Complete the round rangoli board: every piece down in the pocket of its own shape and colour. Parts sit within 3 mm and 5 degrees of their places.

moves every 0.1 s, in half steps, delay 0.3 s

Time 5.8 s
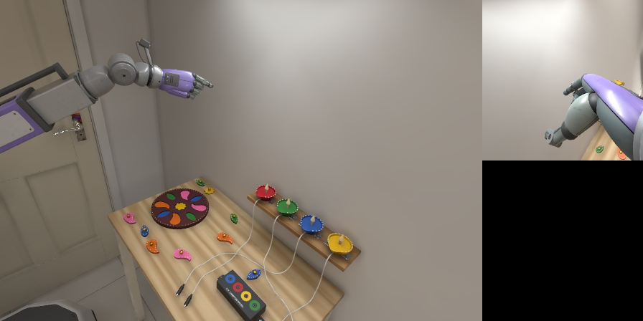C532 R473569466536548580593492463046t515503622i515591622m507537587r491532578l482532571e407560427

R517596470465508517500t500506500i500490501
R514594471465506517500t500504500i500489500
R511598468465506517500t500504500i500497500
R509598467467508518500t500504500i500498500
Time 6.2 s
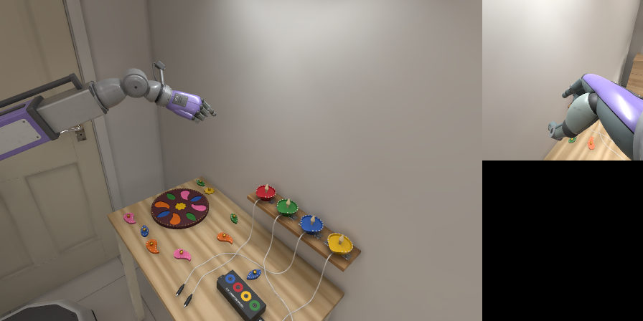C532 R478590461533570563591493460031t515514622i515583623m507537587r491532578l482532571e413568429

R506596465467506518500t500498500
R503596462466506519500t500498500i500493500m500499498r500499499l501500499
R500596460466506519500t500497500i500501500m500500499l501500500
R497594460469506519500t500502500i500499500
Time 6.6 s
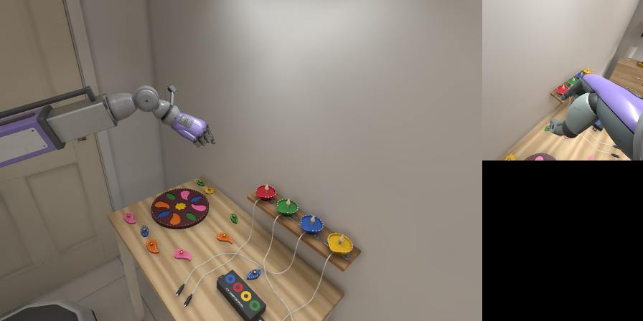C532 R480612454525587543590495458024t515518622i515578623m507537587r491532578l482532571e418578432

R493596460469506519500t500504500
R489596457469506519500
R486594455469506519500
R483594455469506519500
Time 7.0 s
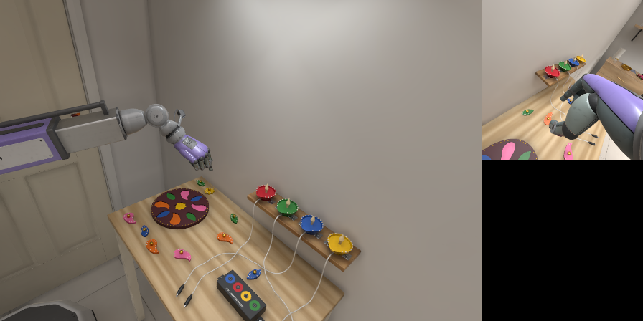C532 R479633444513597521589497455024t515518622i515576623m507537586r491531578l482532570e422590434

R481592456467506521500
R477592453467506521500
R474588451469504519500
R471586451469504519500
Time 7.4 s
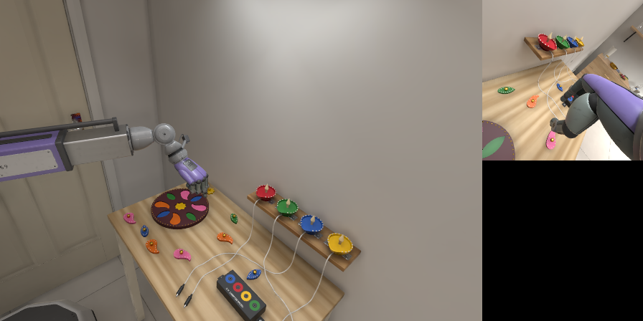C532 R475654434500600498587499451022t515520622i515575623m507537586r491531578l482532570e426605436

R472574457470504517500
R476562462474504515500
R481542471482502511500
R487526480488502509500
